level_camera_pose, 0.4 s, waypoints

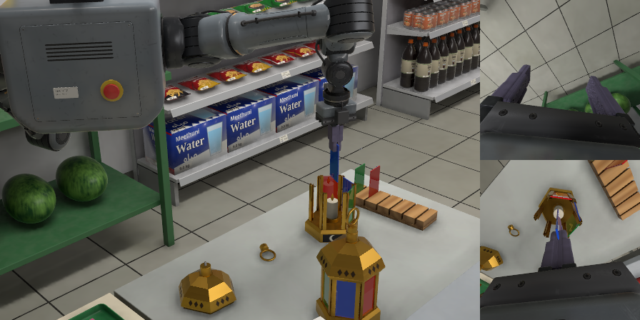R 234 739 1622, 1 100 0, 95 -1 30, 2. L -380 799 1947, 0 100 0, -100 0 -7, 94. Base. Camera 998, -1 43 90, 100 3 0
R558685655501600500595499530002 L405700737500600500400500493094 B500500500

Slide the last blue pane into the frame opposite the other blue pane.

R547685648500600500587500549000
